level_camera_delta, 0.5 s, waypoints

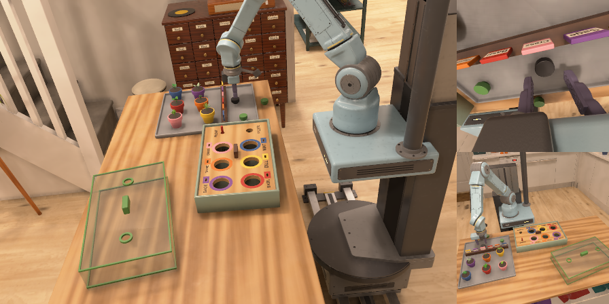R -53 706 1400, 0 100 0, -2 0 100, 46. Base. Camera 760, -6 57 82, 99 11 0

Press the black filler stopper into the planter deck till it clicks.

R500502504500500500500 B500500500
